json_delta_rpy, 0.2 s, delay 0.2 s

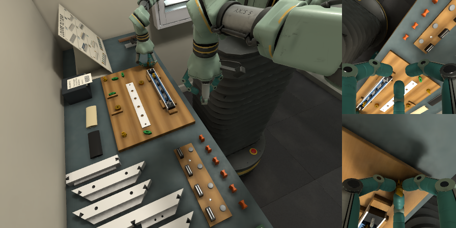R 381 -291 786, 1 0 -100, -100 0 -1, 13, tips 0 -14 134, 13 7 134, -13 7 134. L 342 205 970, 0 0 -100, 39 92 0, 24, tips 0 20 132, 17 -10 133, -17 -10 132. Base. Camera 558 547 1368, -20 -61 -77, -91 40 -8

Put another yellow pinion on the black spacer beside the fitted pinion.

{"right": {"position": {"x": 0.9, "y": 1.2, "z": 6.1}, "grip": 0.00, "index": {"index_x": 1.0, "index_y": 1.0, "index_z": 1.2}}}
